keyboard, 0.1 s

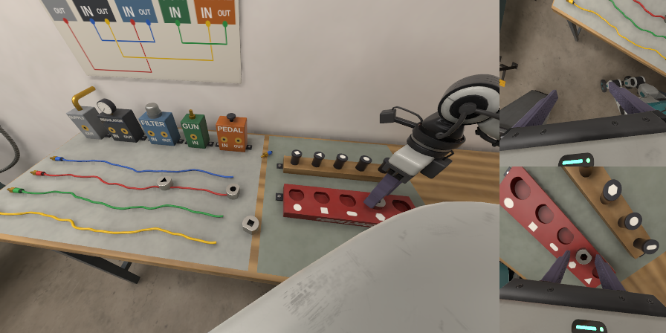R 337 379 257, 0 100 0, 85 0 53, 62. L -557 156 -42, 0 100 0, 88 0 47, 128. Base. Head -28 46. Camera 438, 0 72 69, 100 0 0

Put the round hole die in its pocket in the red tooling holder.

R> a20 r2 w3
